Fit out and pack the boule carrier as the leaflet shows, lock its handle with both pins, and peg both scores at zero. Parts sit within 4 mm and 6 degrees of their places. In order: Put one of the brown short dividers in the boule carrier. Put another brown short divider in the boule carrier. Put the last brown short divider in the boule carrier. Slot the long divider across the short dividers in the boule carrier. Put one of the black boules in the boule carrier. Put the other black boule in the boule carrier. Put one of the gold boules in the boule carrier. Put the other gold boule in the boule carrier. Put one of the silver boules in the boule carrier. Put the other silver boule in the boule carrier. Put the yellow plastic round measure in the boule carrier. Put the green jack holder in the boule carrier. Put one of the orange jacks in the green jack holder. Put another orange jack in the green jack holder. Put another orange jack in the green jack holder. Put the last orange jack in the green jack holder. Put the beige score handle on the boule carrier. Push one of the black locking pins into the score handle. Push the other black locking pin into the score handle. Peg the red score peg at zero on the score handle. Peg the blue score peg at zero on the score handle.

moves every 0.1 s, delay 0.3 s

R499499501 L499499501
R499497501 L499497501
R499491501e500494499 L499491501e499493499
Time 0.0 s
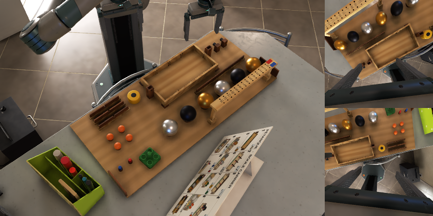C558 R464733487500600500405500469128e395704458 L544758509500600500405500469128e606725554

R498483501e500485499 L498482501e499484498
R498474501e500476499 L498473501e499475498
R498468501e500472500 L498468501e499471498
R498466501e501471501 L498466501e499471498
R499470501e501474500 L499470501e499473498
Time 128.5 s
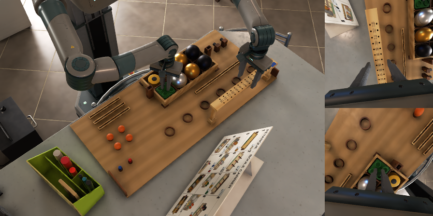C558 R505799468499600500406499534014e431718429 L591777461500600500436500577062e565711543

hold
hold
R499499501500500500515
R499499500500500500511
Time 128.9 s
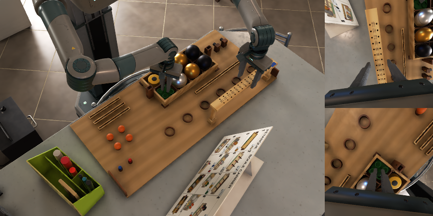C558 R505801468500600500406500534014e431719429 L591777462500600500436500577062e565711544

hold
hold
R499496501
R499489501
R498480500
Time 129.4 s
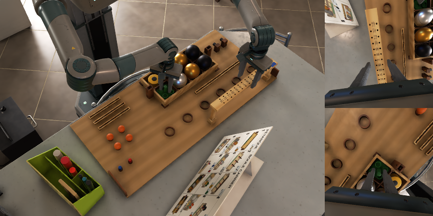C558 R505801468500600500406500534029e431719429 L591777462500600500436500577062e565711543

R497472499
R489470491500502500500
R477473479500506500500
R464483466500509500500
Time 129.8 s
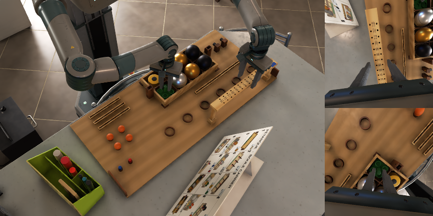C558 R505797468500600500406500534025e431718429 L591777462500600500436500577062e565711543

R457494459500511500500
R454503457500512500500e446498484
R454508457500512500500
R454508457500512500518
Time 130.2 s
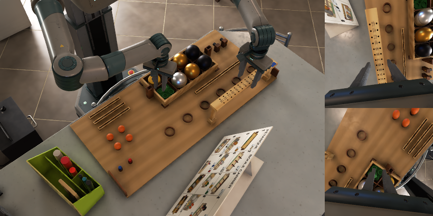C558 R495789458500600500409500542025e418712423 L591777462500600500436500577062e565711544

R454509458500512500500
R454509457500512500500
R455509457500512501500
R456509458500512501500
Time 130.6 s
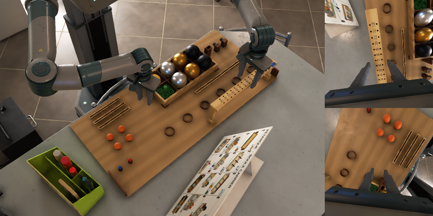C558 R481791444500600500416500554044e403712419 L590777461500600500436500577062e565711543

R458509460500512500500
R465511468499509500500
R476512478499506500500e479503502
R487510489e493503501
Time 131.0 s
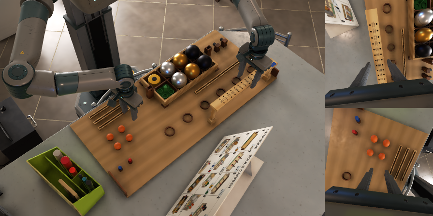C558 R466795429500600501425500566043e384714418 L590777461500600500436500577062e565711543

R496507496e500501500
R499504500
hold
hold
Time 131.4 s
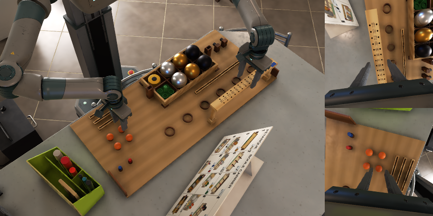C558 R458800421500600500429500571043e374715419 L590777461500600500436500577062e565711543

R500500501
R500500501
hold
hold
hold
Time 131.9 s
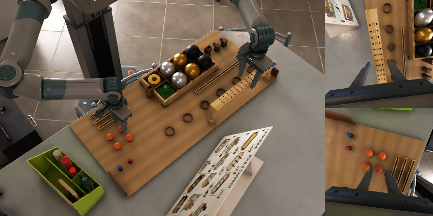C558 R458800421500600500429500571043e374715419 L590776461500600500436500577062e565711543

hold
hold
R500498502
R501498502
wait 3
R499503501
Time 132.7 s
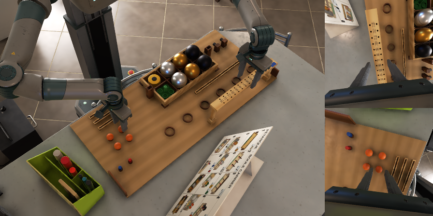C558 R458800421500600500429500571043e374715419 L590777461500600500436500577062e565711543

R499508501
R499515502
R500519502500499500500
R500518502
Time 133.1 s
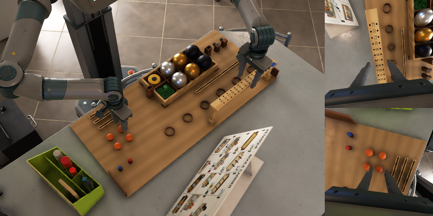C558 R458801421500600500429500571043e374715419 L590777461500600500436500577062e565711543

R500514501
R500508501
hold
hold
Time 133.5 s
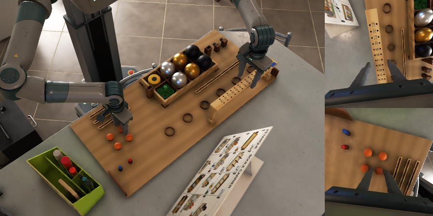C558 R458807421500600500429500570043e375718419 L590777461500600500436500577062e565711543

R500498501500500500460
R500498501500500500460
R500499501500500500471
hold
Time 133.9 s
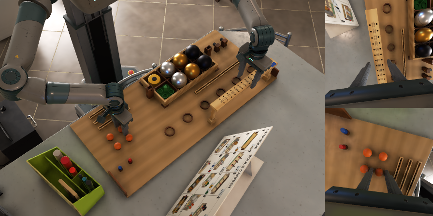C558 R458809421500600500429500570029e375719419 L590777461500600500436500577062e565711543

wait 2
R502494503
R505488506500501500500
R516483514500503500500
R527482524500506500500
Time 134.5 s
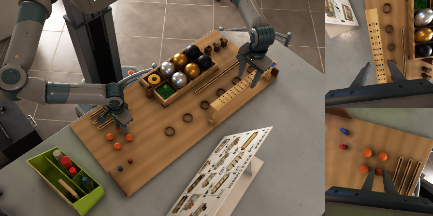C558 R458809421500600500429500570028e375719419 L590777461500600500436500577062e565711543

R536483533500509500500
R542484537500510500500
R544484539500510500500e551496501
R545484539500510500500
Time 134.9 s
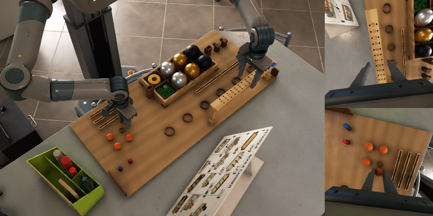C558 R464804426500600500432500573028e379718419 L590776461500600500436500577062e565711543

R544484539500510500500
R543484539500511500500
R544484540500511500500
R544484540500510500500
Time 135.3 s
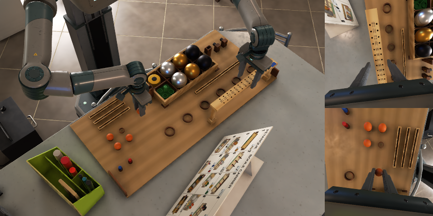C558 R480799439500600500442500581028e396717419 L590777461500600500436500577062e565711543

R544484539500510499500
R544485538499510499500
R541490537499510499500
R537496534500509499500
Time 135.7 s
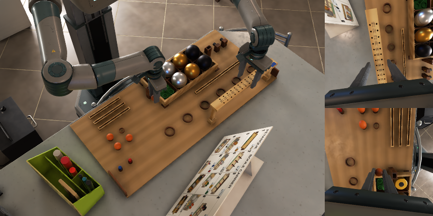C558 R497793455499600500454499589028e419716424 L590777461500600500436500577062e565711543

R526504524500507499500
R514510513
R504510505
R500507502
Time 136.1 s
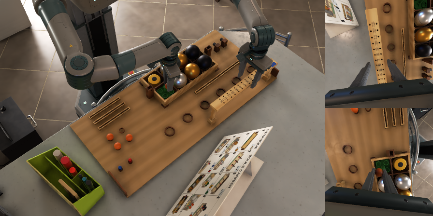C558 R511791466500600500465500594028e434716430 L591777462500600500436500577062e565711543

R499503501500500500500
hold
hold
R499500500
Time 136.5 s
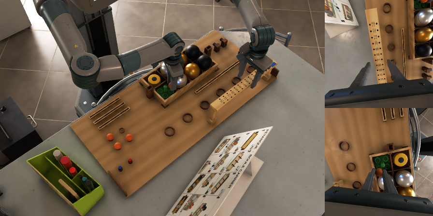C558 R512794468500600500466500594028e435718431 L590777461500600500436500577062e565711543

Re502499501
hold
hold
hold
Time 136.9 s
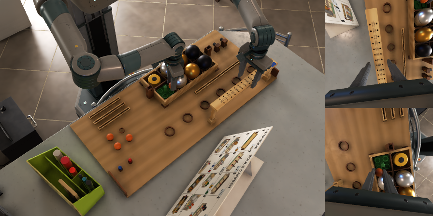C558 R512794468500600500466500594028e436718431 L591777462500600500436500577062e565711544

hold
hold
hold
R498499500
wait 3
R498505501
